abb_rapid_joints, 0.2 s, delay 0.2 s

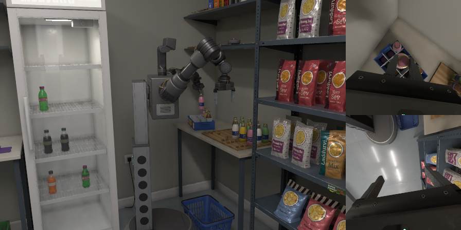R joints 148 40 -125 128 -69 37 -115, 398 -289 1203, -1 0 -100, 96 28 -1, 110. L joints 115 74 -107 55 -71 -7 -74, 516 797 1109, 39 30 -87, 61 -79 1, 29. Torso joints 786. Base. Camera -184 -2096 1499, 14 97 -20, 99 -15 -2
T_ROB_R: MoveAbsJ [148.3,40.2,-125.3,128.1,-68.9,37.3,-115.1], vmax, fine, tool0;
T_ROB_R: g_MoveTo 110.0;
T_ROB_L: MoveAbsJ [114.8,74.0,-106.7,55.4,-71.4,-7.2,-73.7], vmax, fine, tool0;
T_ROB_L: g_MoveTo 28.9;
Set_torso [785.7];
Set_base [0.0,0.0,0.0];

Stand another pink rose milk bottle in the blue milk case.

T_ROB_R: MoveAbsJ [148.4,40.5,-125.4,128.3,-69.0,37.2,-115.2], vmax, fine, tool0;
T_ROB_L: MoveAbsJ [104.8,70.2,-108.7,36.2,-61.9,1.1,-78.4], vmax, fine, tool0;
T_ROB_L: g_MoveTo 18.8;
